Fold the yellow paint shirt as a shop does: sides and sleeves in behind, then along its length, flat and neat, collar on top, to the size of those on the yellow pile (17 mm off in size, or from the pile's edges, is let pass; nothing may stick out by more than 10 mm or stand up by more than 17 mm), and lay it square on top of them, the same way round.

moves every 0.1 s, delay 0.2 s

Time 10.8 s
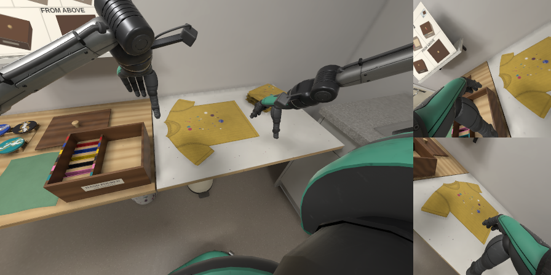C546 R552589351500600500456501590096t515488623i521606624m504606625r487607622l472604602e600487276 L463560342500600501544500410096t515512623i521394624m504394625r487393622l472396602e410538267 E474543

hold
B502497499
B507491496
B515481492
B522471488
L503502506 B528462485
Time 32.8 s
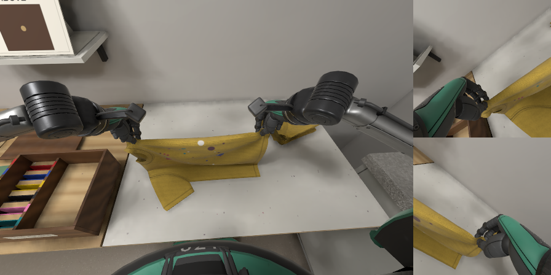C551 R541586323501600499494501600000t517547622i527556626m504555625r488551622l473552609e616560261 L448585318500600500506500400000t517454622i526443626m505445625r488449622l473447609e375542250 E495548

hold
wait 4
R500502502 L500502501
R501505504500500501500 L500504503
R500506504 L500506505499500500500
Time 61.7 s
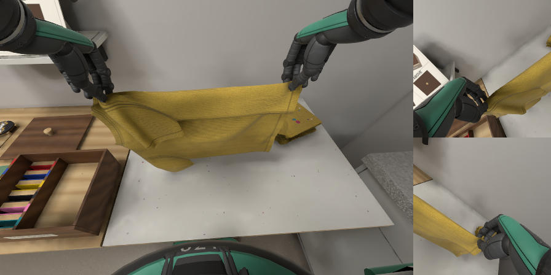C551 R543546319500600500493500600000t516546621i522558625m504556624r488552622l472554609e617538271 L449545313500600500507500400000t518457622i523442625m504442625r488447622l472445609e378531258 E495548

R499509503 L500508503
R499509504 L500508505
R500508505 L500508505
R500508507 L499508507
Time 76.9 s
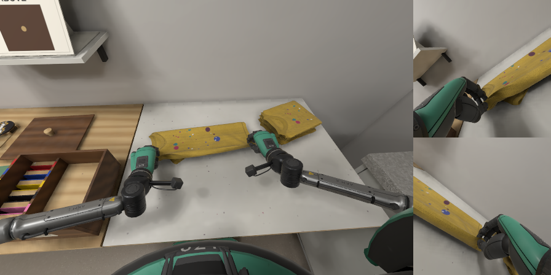C551 R545627340491587549486450586000t516546621i522558625m504556624r488552622l472554609e617565251 L452626325491587549515550415000t518456622i524441626m504441626r488448622l472445609e385570248 E495548

R501504491 L502504492e500500500
R501504492 L501504492
R502503493 L501503492
R501503493 L501503493
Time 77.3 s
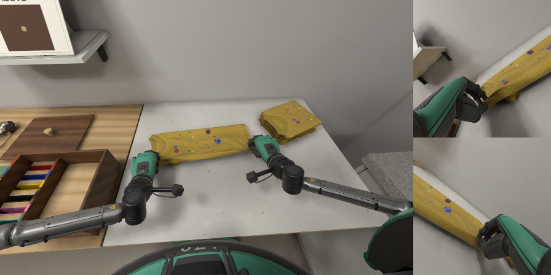C551 R545628337491587549486450585000t516546621i522558625m504556624r488552622l472554609e618564249 L453628323491587549515550415000t518456622i524441626m504441626r488448622l472445609e385571247 E495548

R501502493 L501502493
R501502494 L501502494
R501502495 L501501495
hold
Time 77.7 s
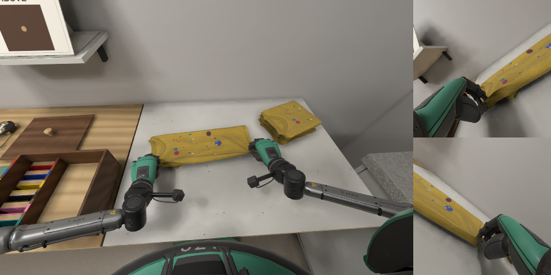C551 R546630335491587549486450586000t516546621i522558625m504556624r488552622l472554609e619563248 L453629320491587549515550415000t518456622i524441626m504441626r488448622l472445609e385571246 E495548

L500500499
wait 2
R500497502500500499500 L499497502
R500494504 L499495504
R499491506501500499500 L499492506
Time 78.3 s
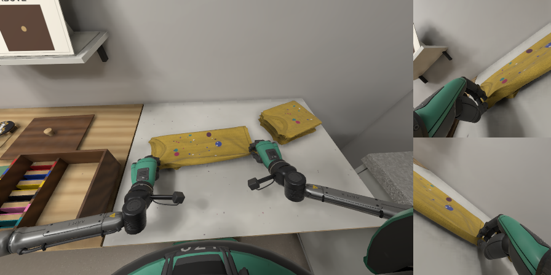C551 R546630334491587549486450586000t516546621i522558625m504556624r488552622l472554609e619563248 L453629319491587549515550414000t518456622i524441626m504441626r488448622l472445609e384571246 E495548

R499491506e502495505 L499491506
R499489507 L499490507
R499488509 L499489508
R498487509 L499488509
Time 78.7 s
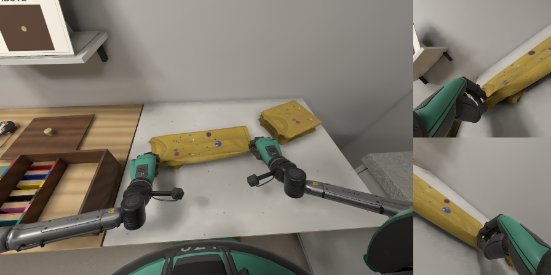C551 R546627336492586550485450585000t516546621i522558625m504556624r488552622l472554609e619562250 L453626321491587549515550414000t518456622i524441626m504441626r488448622l472445609e384570247 E495548

R498486510 L498487509
R498485511 L498486510
R498484511 L498484511501500500500
R498483511 L498484511
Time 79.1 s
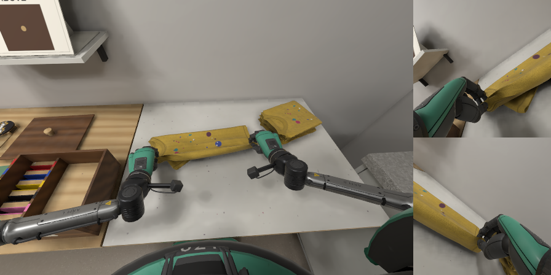C551 R545621340492586550485450585000t516546621i522558625m504556624r488552622l472554609e619561252 L452621325491587549515550414000t518456622i524441626m504441626r488448622l472445609e383568248 E495548

R499483512 L497483512
R498482512 L497482512e497490506
R497481512 L498481513
R497481513 L498482513
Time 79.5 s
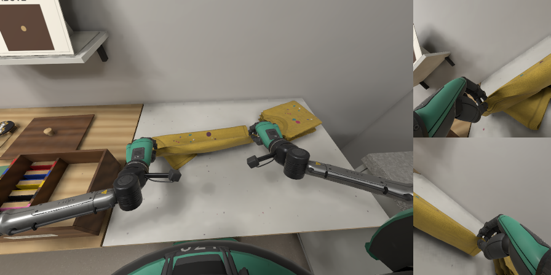C551 R545615345492587550485450585000t516546621i522558625m504556624r488552622l472554609e619560254 L451614330491586549515550415000t518456622i524441626m504441626r488448622l472445609e382565250 E495548

R498482513 L498483513
R498482513 L498482513
R498482513 L498482513
R498481513 L498482513
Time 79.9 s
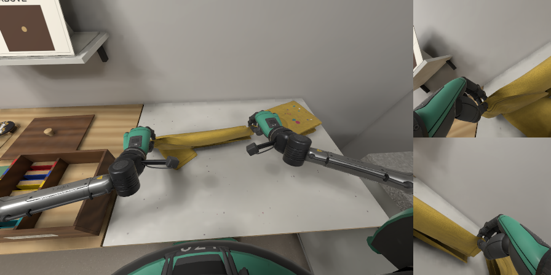C551 R543607350492587550485450585000t516546621i522558625m504556624r488552622l472554609e618559256 L450607335491586550515550415000t518456622i524441626m504441626r488448622l472445609e382563252 E495548

R498482513 L498482513
R497484513 L498483513
R497485513 L497485513
R498486512 L497487512
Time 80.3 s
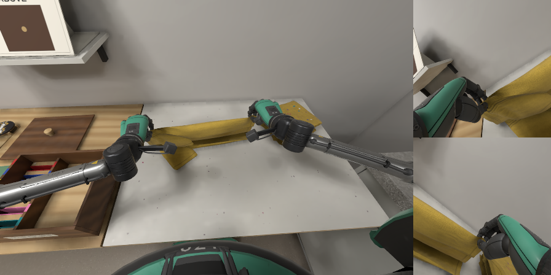C551 R543600356492586550485450585000t516546621i522558625m504556624r488552622l472554609e617559260 L450600341491586550515550415000t518456622i524441626m504441626r488448622l472445609e382561254 E495548

R498487512 L497488512
R498489512 L498489512
R498490511 L498490512
R498492510 L498492511e500495506
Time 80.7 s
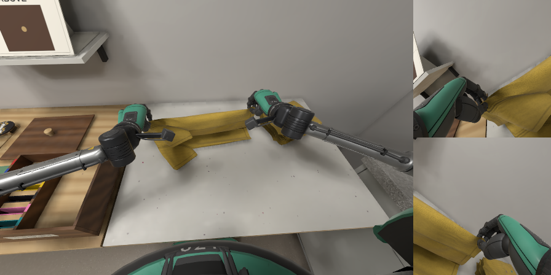C551 R541595361492587550485450585000t516546621i522558625m504556624r488552622l472554609e615560263 L449594346491586549515550415000t518456622i524441626m504441626r488448622l472445609e383560256 E495548

R498493510 L499493510
R499494509 L499495508
R499494508 L499495507
L499497504
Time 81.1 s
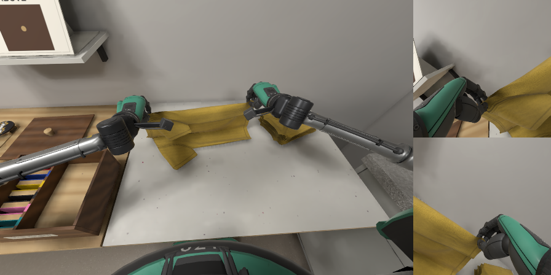C551 R541592365492587549485450585000t516546621i522558625m504556624r488552622l472554609e614560266 L448591350492587549515550415000t518456622i524441626m504441626r488448622l472445609e383558258 E495548

hold
hold
hold
hold
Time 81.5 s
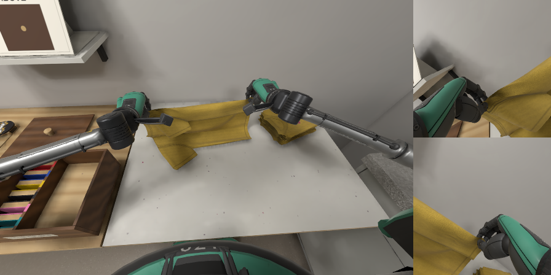C551 R541591367492587550485450585000t516546621i522558625m504556624r488552622l472554609e613560267 L448590352491586550515550415000t518456622i524441626m504441626r488448622l472445609e383558259 E495548

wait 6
R500501499500499501500 L500501499500501500500
R500503499 L500503498
R501504498 L500504497
R501505498 L501505497
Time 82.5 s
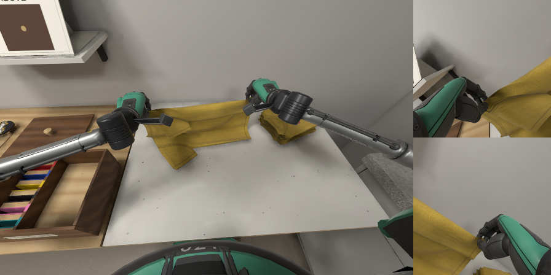C551 R540591367491586550485450585000t516546621i522558625m504556624r488552622l472554609e614560266 L448591351492586550514550415000t518456622i524441626m504441626r488448622l472445609e383558258 E495548

R501505497 L501505497
R501505497 L501505496
R500505496e502497499 L501505495
R501505495 L501505494499499500500
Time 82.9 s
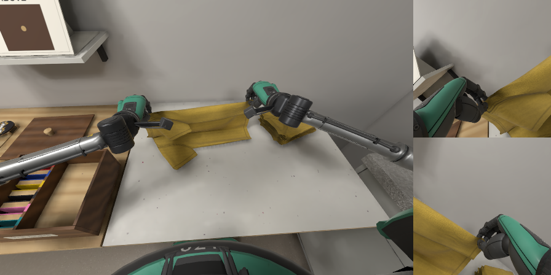C551 R541593366491586549485450585000t516546621i522558625m504556624r488552622l472554609e614561265 L448593350492586550514550415000t518456622i524441626m504441626r488448622l472445609e383559258 E495548

R501505495500499500500 L501505494
R501506495 L501505494
R501505494 L500505494
R501505493 L501505493
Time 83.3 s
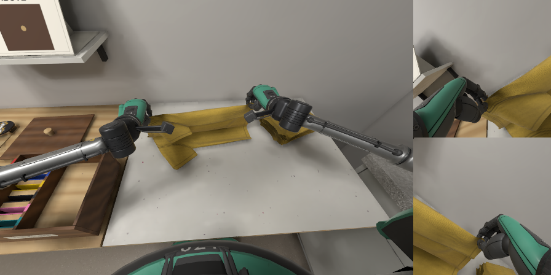C551 R541595364491586549484450585000t516546621i522558625m504556624r488552622l472554609e615560264 L448595348492587549515550414000t518456622i524441626m504441626r488448622l472445609e383560257 E495548

R502504492 L501505492
R502504492 L502504491
R502504490 L502503490
R502504489 L502503489
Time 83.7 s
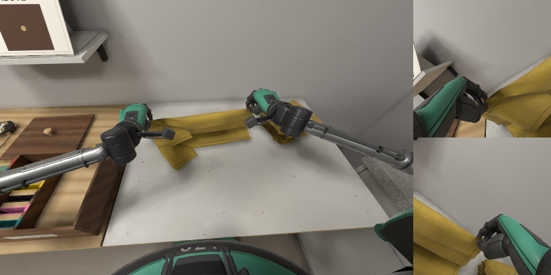C551 R542598361491586550484450585000t516546621i522558625m504556624r488552622l472554609e616559262 L449597345491587549515550414000t518456622i524441626m504441626r488448622l472445609e383560256 E495548

R502504489 L501504489
R502504489 L501505488
R502504489 L502505488
R502505488 L502504488
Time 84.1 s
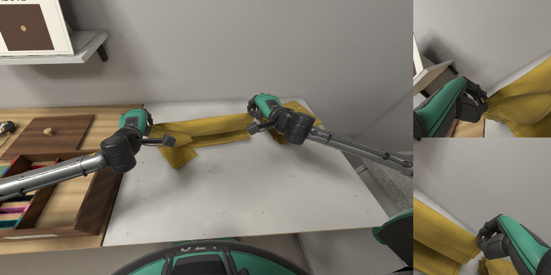C551 R542599357491586550484450585000t516546621i522558625m504556624r488552622l472554609e618558259 L449599341491587549515550414000t518456622i524441626m504441626r488448622l472445609e382561254 E495548

R502505488 L502504489
R502506488 L502504489
R502506489 L502506489e499499498
R502507489499500500500 L501507489
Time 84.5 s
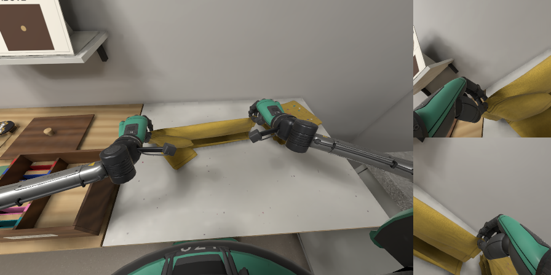C551 R543601352491586550484450585000t516546621i522558625m504556624r488552622l472554609e619556256 L450601336491587549515550415000t518456622i524441626m504441626r488448622l472445609e381562252 E495548

R502507489 L501507490
R502509490 L502509489
R502510491 L502510490
R501511491 L502510491
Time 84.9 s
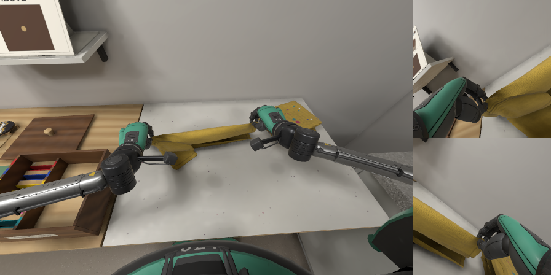C551 R544604348491587549484450585000t516546621i522558625m504556624r488552622l472554609e620555254 L451604332491587549515550415000t518456622i524441626m504441626r488448622l472445609e381562250 E495548

R501511493 L501511493
R501512494 L501512494
R501512495 L501512495
R501513496 L501512496
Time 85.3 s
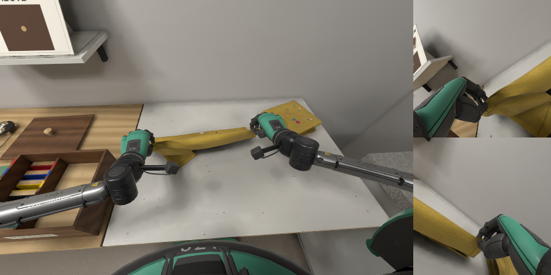C551 R544609344491587549484450585000t516546621i522558625m504556624r488552622l472554609e621556253 L452609328491587549515550414000t518456622i524441626m504441626r488448622l472445609e381564249 E495548

R501513497 L500513496
R501513497 L500513496
R500513496 L501513496
R500512496 L501512496
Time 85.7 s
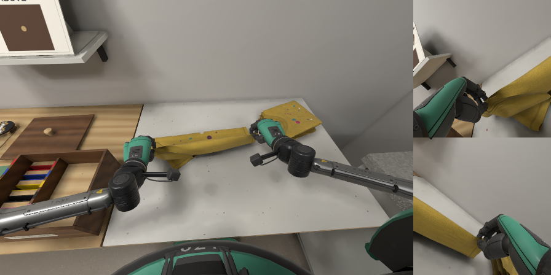C551 R545615343491587549484450585000t516546621i522558625m504556624r488552622l472554609e620558252 L452614326491587549515550414000t518456622i524441626m504441626r488448622l472445609e382566248 E495548

R501511495 L501511495
R501511494 L501510494
R501510493 L501510494
R501510492 L501510493
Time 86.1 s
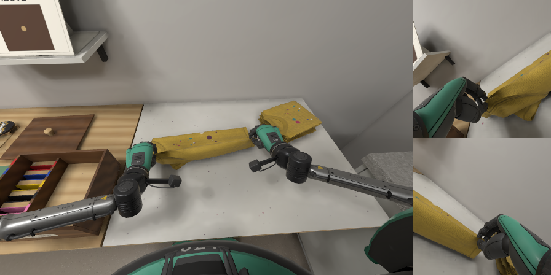C551 R545620341491587549484450585000t516546621i522558625m504556624r488552622l472554609e620560251 L452619324491587549515550415000t518456622i524441626m504441626r488448622l472445609e383568247 E495548

R502509493 L501509492
R502508493 L501508492e500501500
R502508493 L501507493
R501507492 L501507493
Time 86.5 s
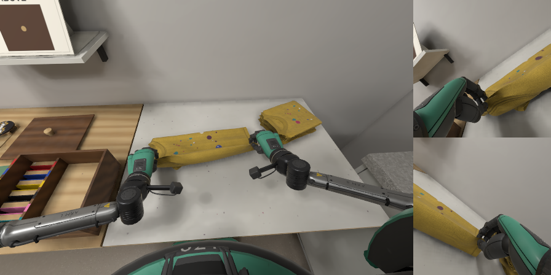C551 R546623338491587549484450585000t516546621i522558625m504556624r488552622l472554609e620561249 L453623322491587549515550414000t518456622i524441626m504441626r488448622l472445609e383569246 E495548

R501506493 L501506492
R501505492 L501505492
R502505493 L501504492
R502505493 L501505493
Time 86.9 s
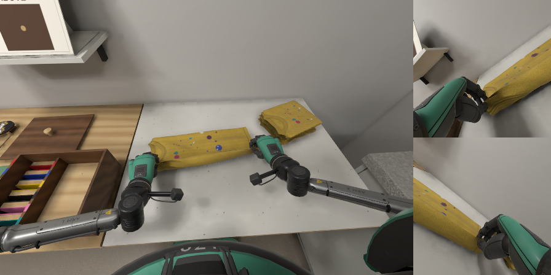C551 R546626335490587549484450585000t516546621i522558625m504556624r488552622l472554609e620561248 L453625319491587549515550415000t518456622i524441626m504441626r488448622l472445609e383570246 E495548

R501504493 L501504493
R501503493 L501503493
R501503493 L501503493
R501503493 L501503494
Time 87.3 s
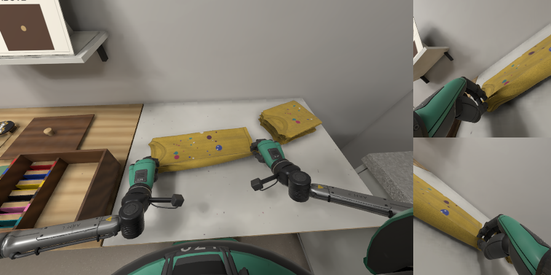C551 R547628332491587549484450585000t516546621i522558625m504556624r488552622l472554609e620560247 L454627315491587549514550414000t518456622i524441626m504441626r488448622l472445609e384570245 E495548

R501502494 L501503494
R501502495 L501502494
R501502495 L501501495
R501501495 L501501496
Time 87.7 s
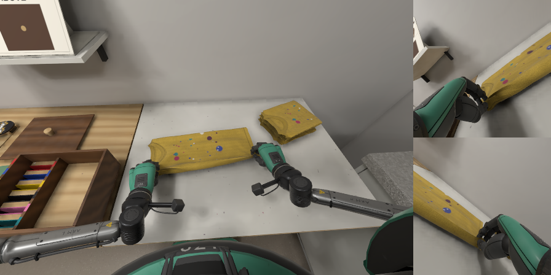C551 R547629329491587549484450585000t516546621i522558625m504556624r488552622l472554609e621560246 L454628313491587549515550414000t518456622i524441626m504441626r488448622l472445609e384571244 E495548

hold
R500500499
hold
hold
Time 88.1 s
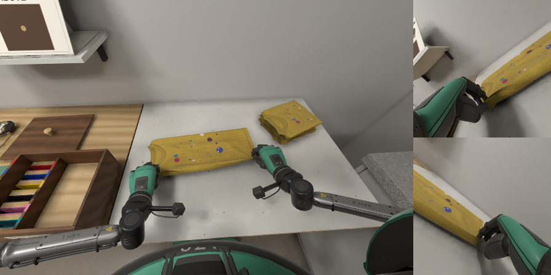C551 R547629328491587549484450585000t516546621i522558625m504556624r488552622l472554609e621559246 L454629312491587549515550415000t518456622i524441626m504441626r488448622l472445609e384571243 E495548

Rt504524487i497482493m501493497 L500499499t502474487
R500499500501501499500t502516492i498487495m501496498r500502500l500502500 L500499499500499500500t500482492i497515494m500508496r500498500l500499500
R500498500t501499500i499497499m501502500r500507500l500506500 L500498500t498499499i497504498m500501498r500492500l500494500
R500497499t500489503i501501500m500504501r500507500l500506500 L500498500t498509502i498500499m500500499
R500497499t500482503i500507500m500509501r500511500l500510500 L500496500t498517503i499494500m500493500r500489500l500491500
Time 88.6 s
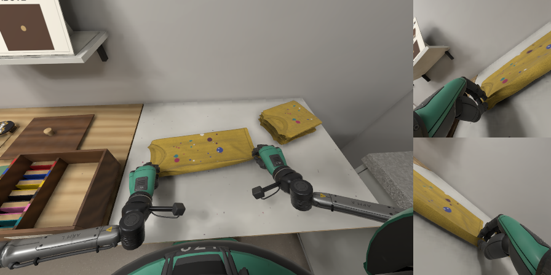C551 R547629328492586550485450585000t515545621i521558625m504557624r488555622l472557609e621560246 L454629312491587549515550415000t517456622i522441626m504441626r488445622l472444609e384572243 E495548

R500497499t500487503i500504500m500504501r500503500l500504500 L500496499t498513502i499496500m500497500r500496500l500495500
R500496499t500490501i500507500m500506500r500506500l500507500 L500496498t499510501i500493500m500493500r500493500l500492500
R501496498t500498500i500502500m500502500r500502500l500503500 L500497497t500502500i500498500m500499500r500498500l500497500
R501496497t500494499i500507500m500507500r500508500l500508500 L500497497t500505500i500494500m500494500r500493500l500493500
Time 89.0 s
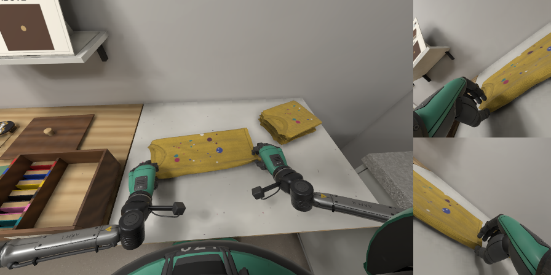C551 R547628328492586550485450585019t515529625i521563625m504564625r488563622l472565609e621559246 L454627311491587549515550415021t515472624i521436625m504436625r488436622l472435609e384571243 E495548

R500497496t500499500i500502500m500502500r500502500l500502500 L501497497t500502500i500498500m500498500r500497500l500497500
R500496495t500494500i500506500m500506500r500507500l500506500 L501495495t500507500i500493500m500493500r500493500l500492500
R501494494t500494500i500506500m500506500r500506500l500506500 L501494493t500506500i500494500m500494500r500494500
R502491493 L501491493
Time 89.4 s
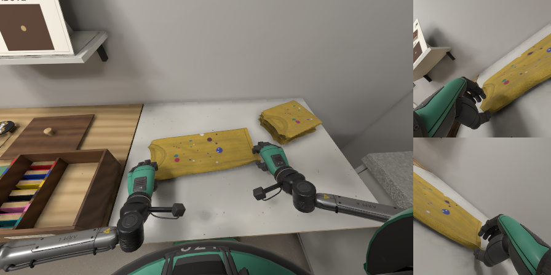C551 R547626326492586550485450585029t515525624i521569625m504569625r488569622l472571609e622557245 L455626310491587549515550415030t515476624i521431625m504431625r488430622l472428609e383571243 E495548

R501489492 L501489493
R501485494 L501485495
R500482497 L501482497e496493502
R500478501 L500478501
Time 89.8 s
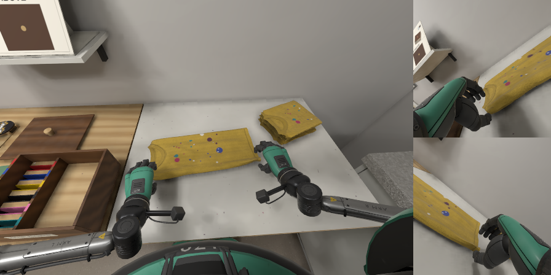C551 R548621323492586550485450585039t515520624i521574625m504574625r488575622l472576609e623552245 L455620307491587549515550415039t515480624i521426625m504426625r488425622l472424609e382570242 E495548

R499477505 L499476505
R498476508 L498477509
R498478510 L498480510
R499486507 L499487507
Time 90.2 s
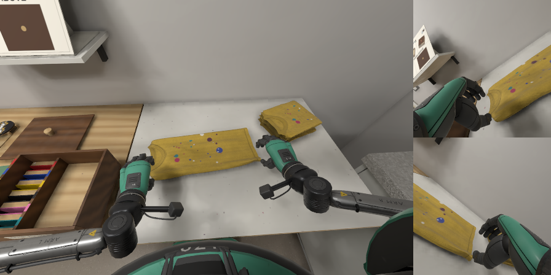C551 R548613325492586550485450585039t515520624i521574625m504574625r488575622l472576609e625546246 L455612309491587549515550415040t515480624i521426625m504426625r488425622l472424609e381566243 E495548

R500495503 L500494503501500500500
hold
hold
R500502501498500501500t500503500i500498500m500497500r500497500l500498500 L500502499498500499500t500497500i500502500m500502500r500503500l500502500
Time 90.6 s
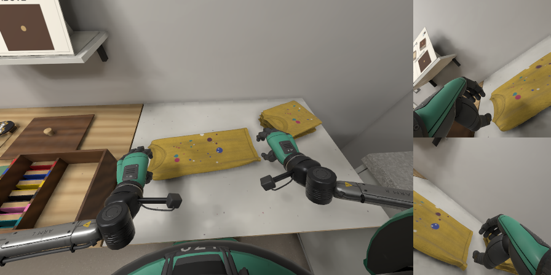C551 R547609327492586550485450585039t515520624i521574625m504574625r488575622l472576609e625545246 L454609311491586549515550415040t515480624i521426625m504426625r488425622l472424609e380565243 E495548

R499504501496500500500t500505500i500496500m500495500r500495500l500496500 L500505499496500499500t500494500i500504500m500505500r500506500l500505500
R499506502495500500500i500496500r500495500l501495500 L501506499495501499500i500504500
R499508502494500499500t500504500i500496500m500495500r500495500l501495500 L502507499494501499500t500495500i500504500m500505500r500505500l501505500
R500509503493500499500t500503500i500496500l500496500 L501509499494500499500i500504500
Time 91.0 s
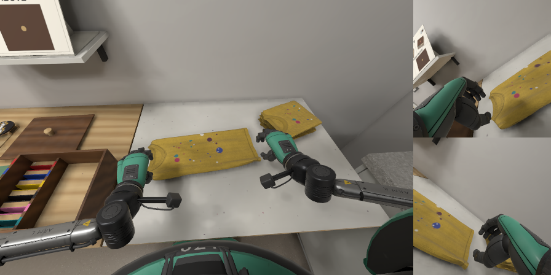C551 R547611327492589546485453587031t515524624i521571625m504570625r488570622l472573609e625546246 L455611310492589546516546413031t515476624i521429625m504430625r488430622l472428609e380565243 E495548

R499510502493500499500t501507499m500498500 L501510499493500499500t501493499
R499511502493500498500t500501500i500499500m500499500 L501512499493500499500t500499500i500501500m500501500l500501500
R499512502493500498500t500505499i500497500m500498500 L501512499493501499500t500495499i500502500m500501500
R499513502493501499500t501513496i500492498m500495499 L501513499494501498500t500502500i500501500
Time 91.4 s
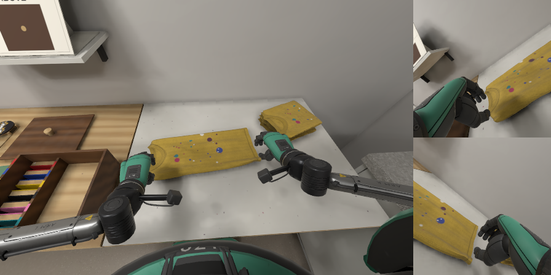C551 R547615327493593537484463591023t515529624i521567625m504567625r488567622l472569609e624549248 L455615309493593537516538409022t515470624i521433625m504433625r488433622l473431609e381566244 E495548

R499514502493501499500t500498501i500499500m500501500e497508506 L501513500495500499500
R499514502494500499500i500503501m500502501 L500514500495500499500
R499513502495500499500 L500514500495500499500
R500514501495500499500 L500513501496500499500e501500504
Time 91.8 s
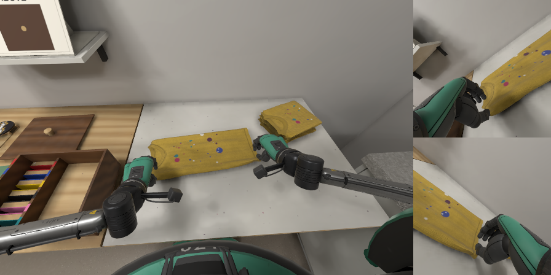C551 R547621328495596528484472595020t515530624i521565625m504566625r488567622l472569609e622553250 L456621309495595529516530406023t515472624i521434625m504434625r488433622l473431609e381566245 E495548

R500513501496500499500 L500512501497500499500
R500511501497500500500 L500511501498500500500
R500510500498500500500 L500510500498500500500
R500509500 L500508500
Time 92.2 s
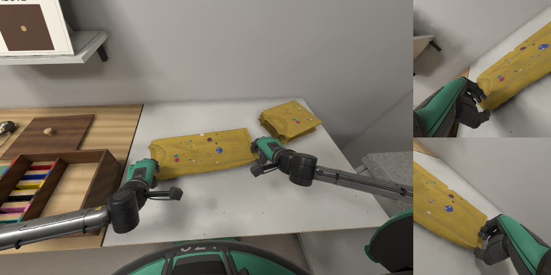C551 R547627328496597522484478596024t515527625i521566626m504567626r488567622l472569609e621556251 L456626309496597525516525405023t515472624i521434625m504434625r488433622l473431609e382567245 E495548

R499507500499500500500 L500507500
R500504500 L500504500
hold
hold
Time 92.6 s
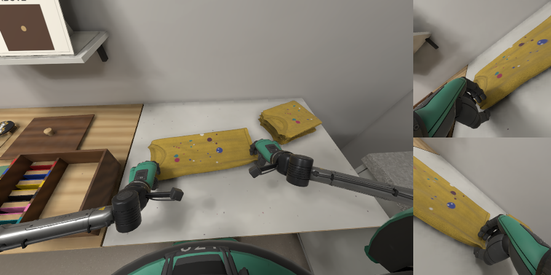C551 R546630328496598521484479596024t515527625i521566626m504567626r488567622l472569609e620558251 L456629309496597524516524404023t515472624i521434625m504434625r488433622l473431609e382568246 E495548

hold
R500500500 L500500500
R500501500 L500501500
R500502500 L500502501
R500502500 L500502501
R500502501 L500502500
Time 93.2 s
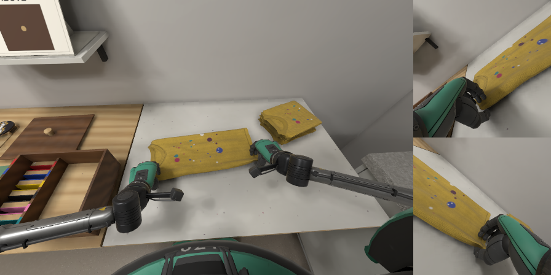C551 R547630328496598521484479596024t515527625i521566626m504567626r488567622l472569609e620558251 L456629310496597524516524404023t515472624i521434625m504434625r488433622l473431609e382568246 E495548

R499502501 L500502500
R499502501 L500502500
R500502500 L500502501
R501502500t500502500i500498500m500498500r500498500l500498500 Lt500499500r500504500l500504500
